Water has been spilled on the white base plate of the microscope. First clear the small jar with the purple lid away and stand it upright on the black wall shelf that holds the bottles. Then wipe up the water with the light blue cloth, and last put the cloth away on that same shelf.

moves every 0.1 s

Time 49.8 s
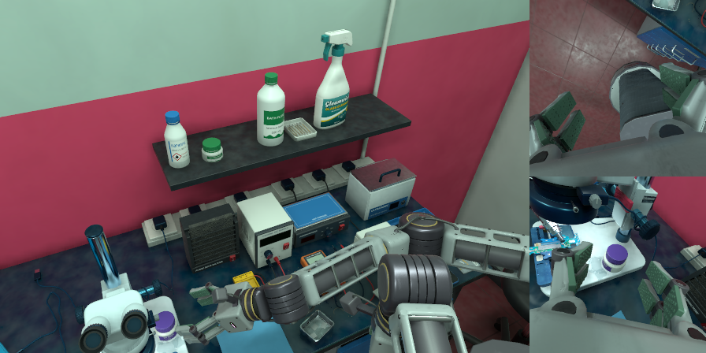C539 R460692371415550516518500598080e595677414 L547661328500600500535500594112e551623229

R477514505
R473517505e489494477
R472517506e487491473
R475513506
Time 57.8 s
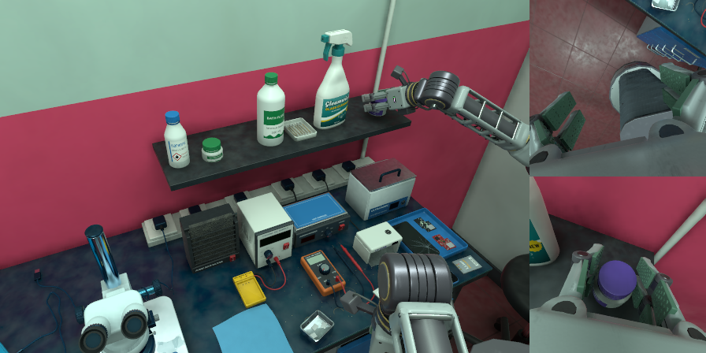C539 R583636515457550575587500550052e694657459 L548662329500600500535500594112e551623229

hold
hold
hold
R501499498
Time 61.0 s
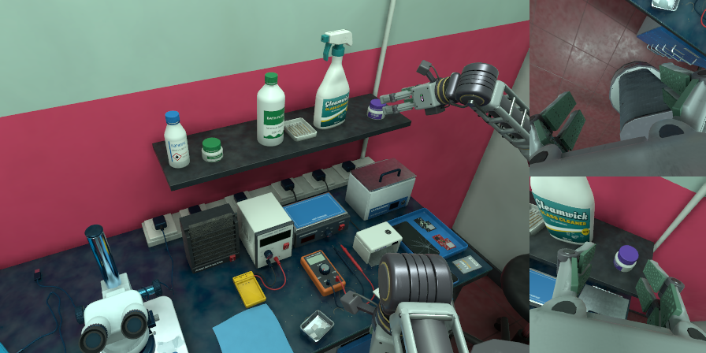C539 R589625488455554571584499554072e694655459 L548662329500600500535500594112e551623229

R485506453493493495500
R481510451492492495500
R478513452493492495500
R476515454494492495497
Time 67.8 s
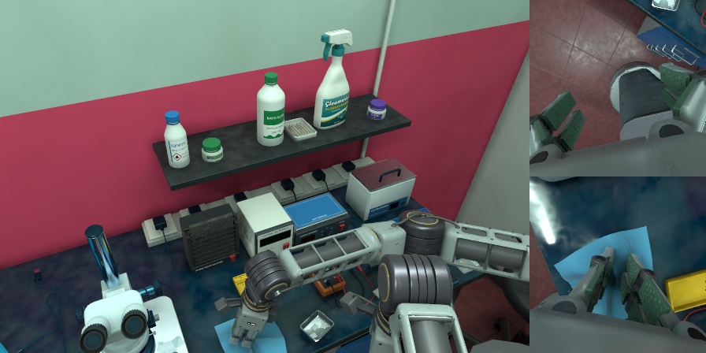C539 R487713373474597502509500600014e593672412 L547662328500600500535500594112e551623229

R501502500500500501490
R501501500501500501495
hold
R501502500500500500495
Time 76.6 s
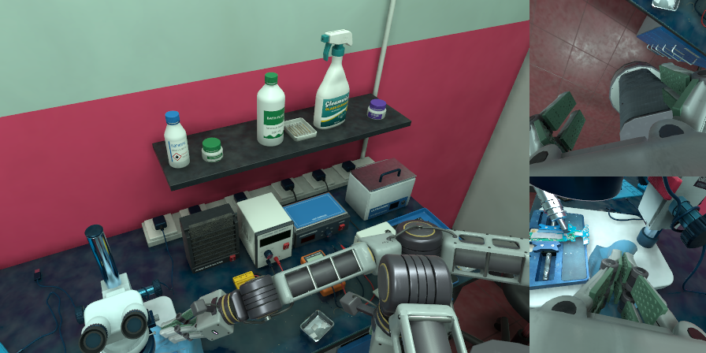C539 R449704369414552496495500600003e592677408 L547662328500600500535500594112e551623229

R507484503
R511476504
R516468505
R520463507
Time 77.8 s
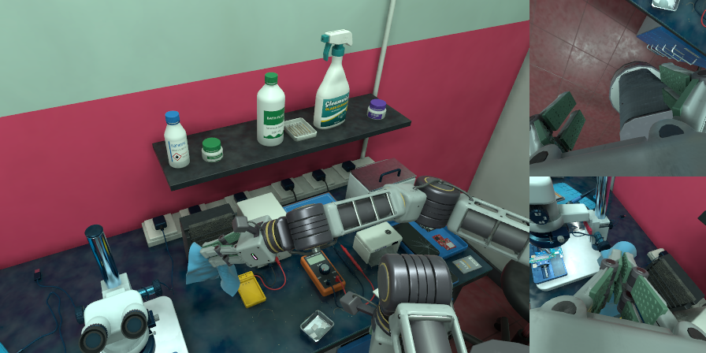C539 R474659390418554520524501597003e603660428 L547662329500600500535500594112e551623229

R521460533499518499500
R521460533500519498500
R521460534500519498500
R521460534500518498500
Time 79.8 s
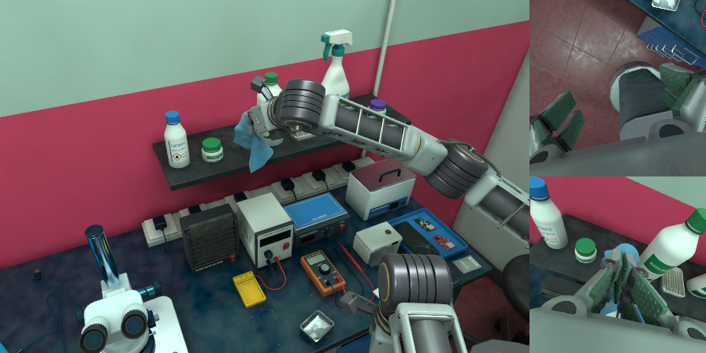C539 R493616447460558571587500550003e605630422 L547662329500600500535500594112e551623229

hold
hold
hold
hold
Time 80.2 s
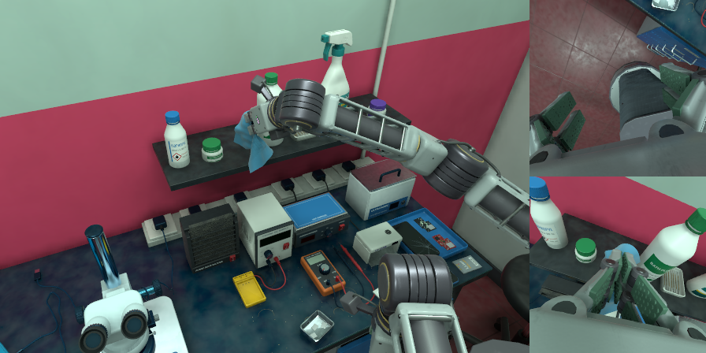C539 R493616447460558571587500550003e605630422 L547662329500600500535500594112e551623229

hold
hold
R499499503
R497499507
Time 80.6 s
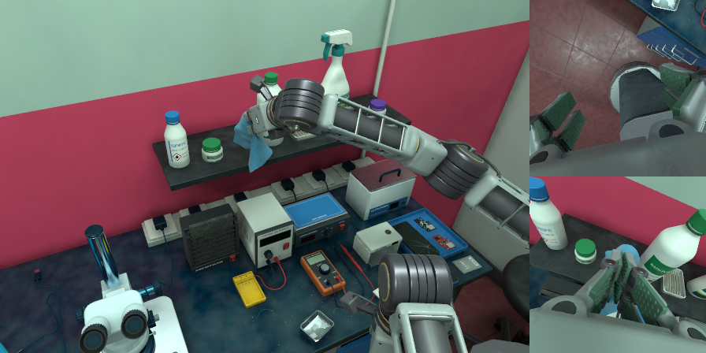C539 R493616448460558571587500550003e604630421 L548662329500600500535500594112e551623229

R493500514
R489500520
R487502524
R487503524
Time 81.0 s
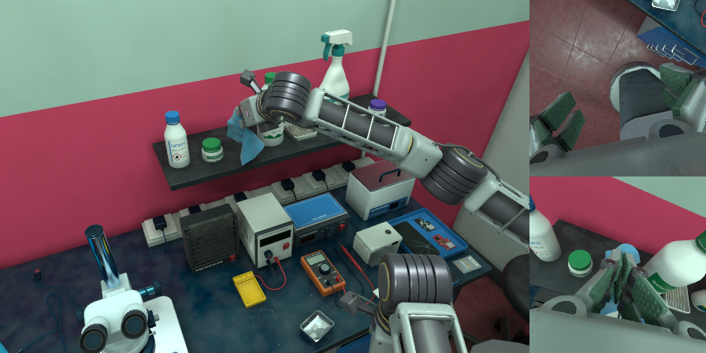C539 R487617458460558571587500550003e601629416 L547662329500600500535500594112e551623229

R489506522
R490510520
R493514517
R495518512
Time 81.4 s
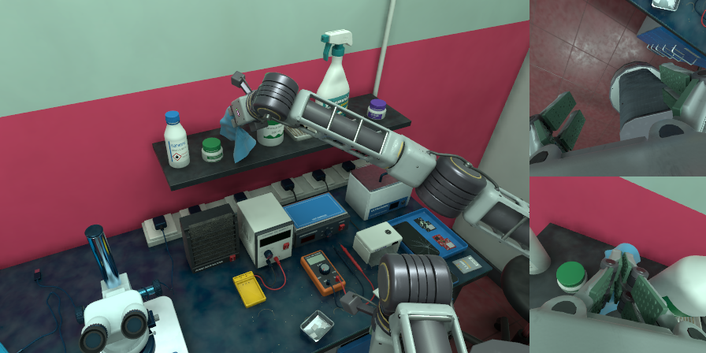C539 R482623466460558571587500550003e596628406 L547662329500600500535500594112e551623229

R497520510
R497520510
R498518509
R499516506e493507488
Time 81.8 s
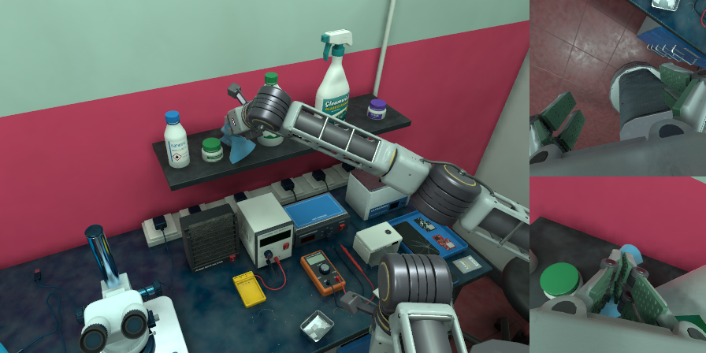C539 R479632471460558571587500550003e594632404 L547662329500600500535500594112e551623229

R502511504e494505491
R503507502500500500527
R504503500
hold
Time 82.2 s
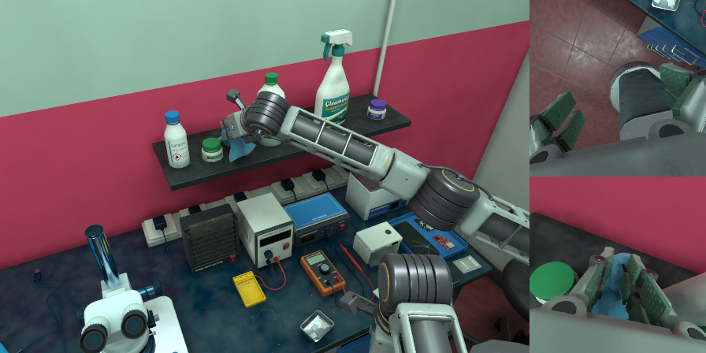C539 R478635472460558571587500550030e593633401 L547662329500600500535500594112e551623229

hold
hold
hold
hold
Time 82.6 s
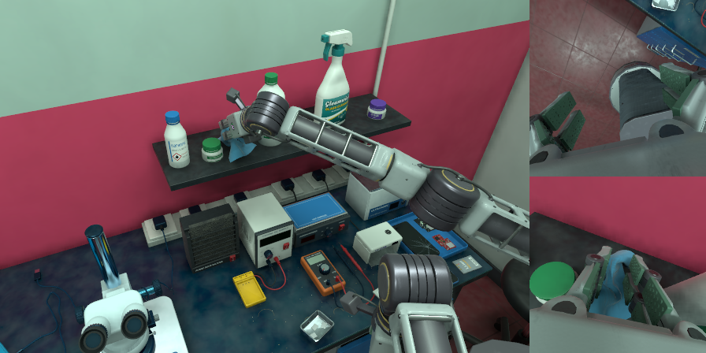C539 R478635472460558571587500550030e593633401 L547662329500600500535500594112e551623229

hold
hold
hold
hold
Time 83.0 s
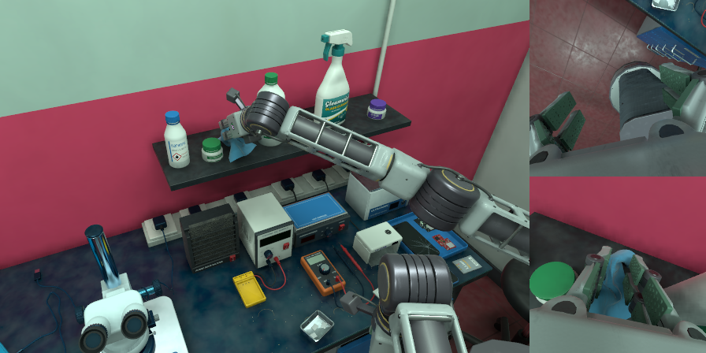C539 R478635472460558571587500550030e593633401 L547662329500600500535500594112e551623229

R505497497e502503508
R506493495e505503513
R509488492e506501516
R511484487e507499515
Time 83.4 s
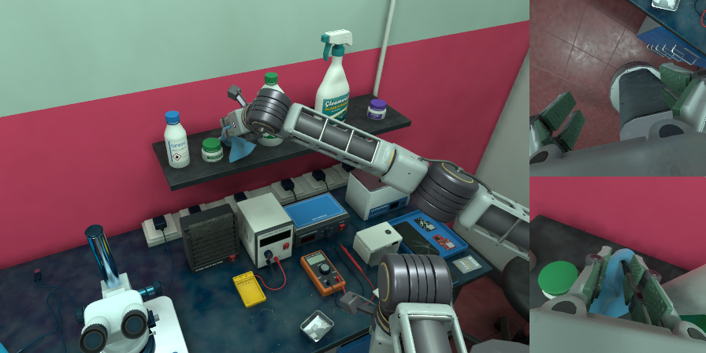C539 R480631470460558571587500549030e595633407 L547662329500600500535500594112e551623229

R513477482e508495511
R515470478500500500507
R516466475
R516465474500500500522
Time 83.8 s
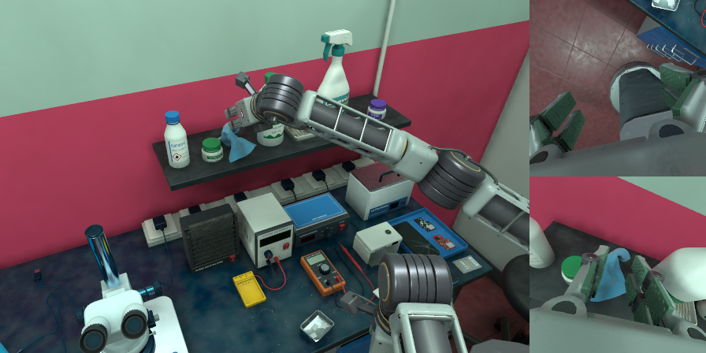C539 R485618460460557571587499550039e599630413 L548662329500600500535500594112e551623229

R515466475
R514468477499500500520
R512472479
R510477483500500500510
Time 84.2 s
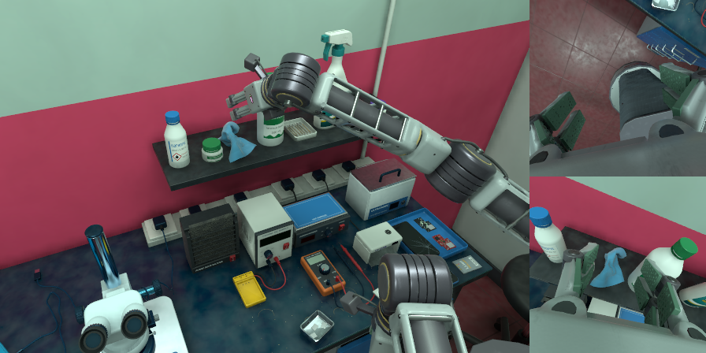C539 R491606451460558571587500550067e601623411 L548662329500600500535500594112e551623229

R508485489
R506490494
R504495497
hold
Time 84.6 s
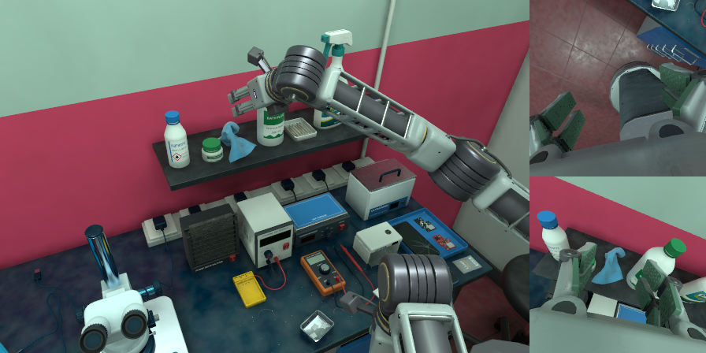C539 R492602448460558571587500550070e602621410 L547662329500600500535500594112e551623229

hold
hold
hold
hold
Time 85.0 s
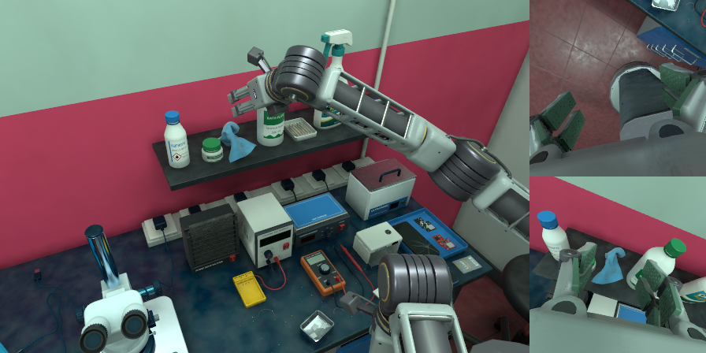C539 R492602448460558571587500550070e602621410 L547662329500600500535500594112e551623229

hold
hold
hold
hold
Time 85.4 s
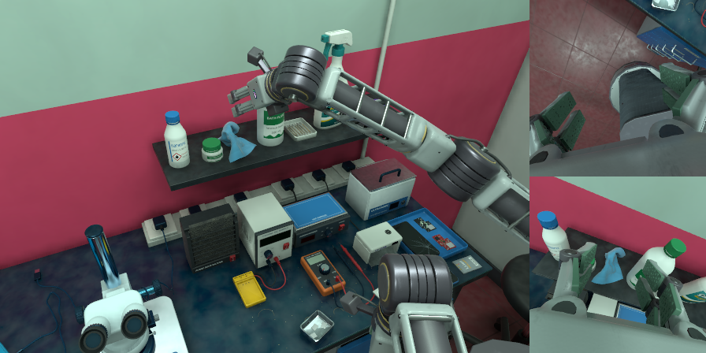C539 R492602448460558571587500550070e602621410 L547662329500600500535500594112e551623229

hold
hold
hold
hold
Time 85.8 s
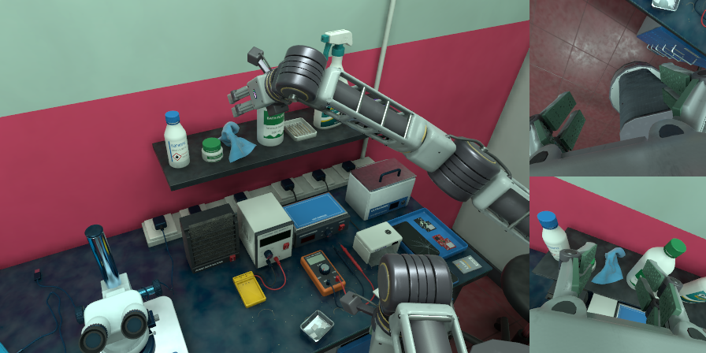C539 R492602448460558571587500550070e602621410 L547662329500600500535500594112e551623229

hold
hold
hold
hold
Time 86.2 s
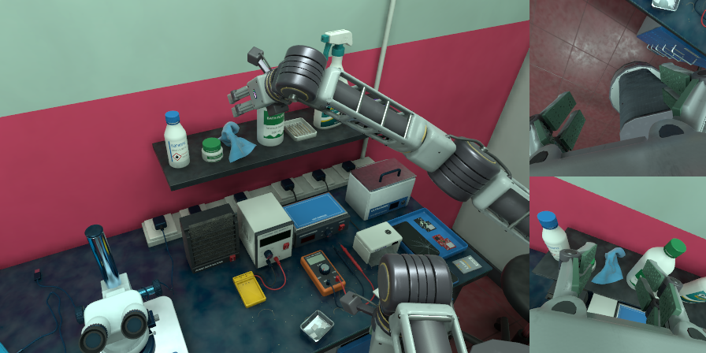C539 R492602448460558571587500550070e602621410 L547662329500600500535500594112e551623229

hold
hold
hold
hold
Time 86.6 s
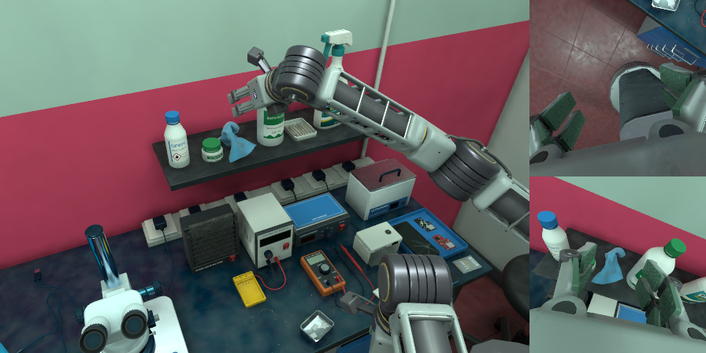C539 R492602448460558571587500550070e602621410 L547662329500600500535500594112e551623229

done
